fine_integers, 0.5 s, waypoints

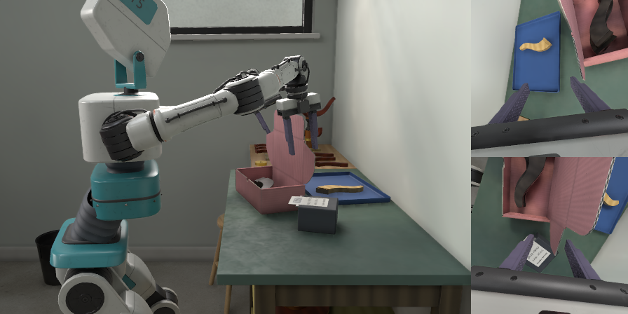R 594 -45 1011, 16 4 -99, 98 6 16, 70. L 657 345 1006, 37 -41 -83, -92 -6 -38, 92. Base. Camera 92 -1241 1270, 22 95 -22, 97 -23 -1
59390,-4513,101093,20789,22249,2192,7031,65737,34513,100619,20840,-21315,8978,9194,0,0,0

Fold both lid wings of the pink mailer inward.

59607,-4507,99111,20731,22194,2253,3031,65752,34474,100667,20841,-21297,8977,9194,5,-3,-1
